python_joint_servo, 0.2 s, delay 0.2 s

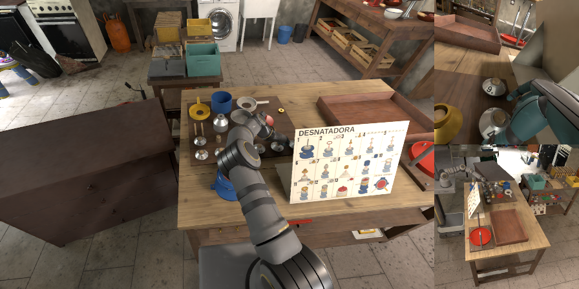R joints -21 75 -50 65 3 49 128, 600 -194 53, 37 -23 -90, -48 -88 2, 50, tips 12 -3 104, 12 82 105, 5 36 62. Torso joints 571. Base. Head -6 49. Camera 18 151 741, 66 -7 -75, -10 -99 0
arm.servo_j([-0.360, 1.309, -0.868, 1.138, 0.054, 0.860, 2.231])
arm.gripper.move(0.050)
arm.move_thumb(0.012, -0.003, 0.104)
arm.move_index(0.012, 0.082, 0.105)
arm.move_middle(0.005, 0.036, 0.062)
torso.move(0.571)
base.move(0.000, 0.000, 0.000)
head.move(-0.101, 0.852)

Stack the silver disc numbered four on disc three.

arm.servo_j([-0.345, 1.369, -0.856, 1.102, 0.063, 0.844, 2.262])
arm.gripper.move(0.049)
arm.move_thumb(0.012, -0.002, 0.104)
